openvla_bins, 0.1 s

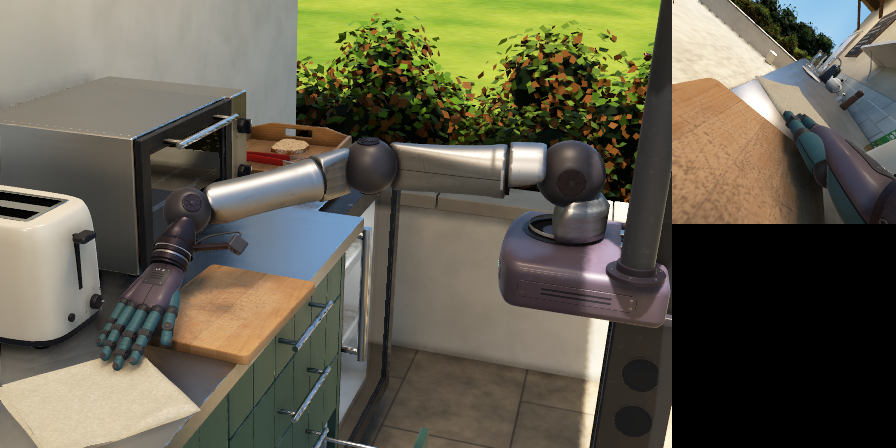R -272 199 1302, -9 98 16, -26 13 -96, 27, tips 55 104 75, 27 143 97, 5 149 107, -18 145 98, -39 121 88. Camera 1535, 3 -94 -35

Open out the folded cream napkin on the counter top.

129 120 114 132 140 130 67 128 128 128 128 128 128 128 128 128 128 128 128 128 128 128
